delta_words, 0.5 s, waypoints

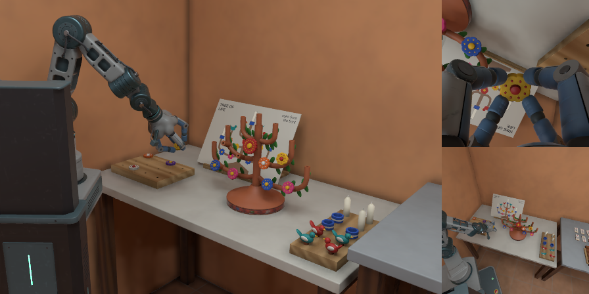R -145 511 1654, 42 75 51, -58 -21 79, 35, tips 0 -27 156, 28 0 157, 0 27 157, -26 0 157. Base. Camera 712, 1 30 95, 100 -2 0

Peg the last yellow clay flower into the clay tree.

R right 117 up 10 near 94 tipaway 12 ccw 4 tipright 18 close 15t500510496i483500493m500482492r518500492 B500500500
